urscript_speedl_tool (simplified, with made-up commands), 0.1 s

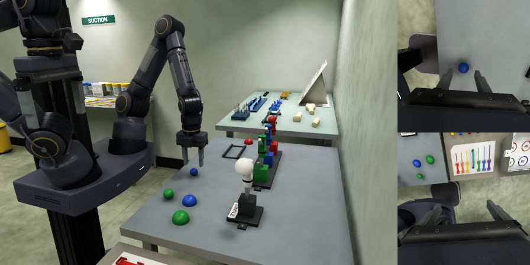R -301 135 567, 0 100 0, -39 0 -92, 110. L -39 439 970, 0 100 0, 92 -1 -39, 52. Base. Camera 1294, -1 31 95, 100 4 0

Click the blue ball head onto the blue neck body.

right: speedl(in_tool([0.000, 0.000, 0.000, 0.00, 0.00, 0.00]), a=5)
right: rq_move(0)
left: speedl(in_tool([-0.004, 0.005, 0.080, 0.00, 0.00, 0.00]), a=5)
left: rq_move(134)
set_base([0.000, 0.000, 0.00])
